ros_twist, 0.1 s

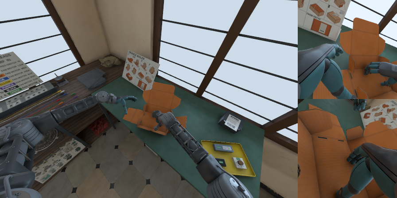R 593 149 17, 10 -6 -99, 57 82 1, 80, tips 13 -1 124, 20 95 125, 4 94 125, -12 95 121. L 561 339 124, -4 -79 -61, -97 -10 20, 96, tips 15 33 110, 21 -127 110, 4 -128 110, -12 -127 108. Base. Camera 230 35 726, 58 29 -76, 45 -89 0

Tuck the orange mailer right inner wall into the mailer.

right_twist: {linear: {x: 0.000, y: 0.000, z: 0.000}, angular: {x: 0.00, y: 0.00, z: 0.00}}
right_gripper: {position: 0.078}
right_thumb: {thumb_x: 0.000, thumb_y: 0.000, thumb_z: 0.000}
right_index: {index_x: 0.000, index_y: 0.000, index_z: 0.000}
right_middle: {middle_x: 0.000, middle_y: 0.000, middle_z: 0.000}
right_ring: {ring_x: 0.000, ring_y: 0.000, ring_z: 0.000}
left_twist: {linear: {x: 0.114, y: -0.080, z: -0.038}, angular: {x: -0.22, y: 0.25, z: 0.18}}
left_gripper: {position: 0.096}
left_thumb: {thumb_x: -0.001, thumb_y: 0.001, thumb_z: 0.011}
left_index: {index_x: 0.001, index_y: 0.008, index_z: 0.013}
left_middle: {middle_x: 0.000, middle_y: 0.018, middle_z: 0.023}
left_ring: {ring_x: 0.000, ring_y: 0.000, ring_z: 0.000}
cmd_vel: {linear: {x: 0.000, y: 0.000}, angular: {z: 0.00}}
